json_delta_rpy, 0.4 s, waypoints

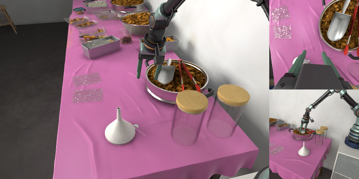R 535 80 175, 25 4 -97, -20 -97 -9, 56. Camera -61 269 582, 78 -18 -60, -23 -97 0

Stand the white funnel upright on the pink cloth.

{"arm": {"position": {"x": -98.2, "y": 122.3, "z": -9.8}, "rotation": {"roll": -2.1, "pitch": 14.5, "yaw": 17.1}}}
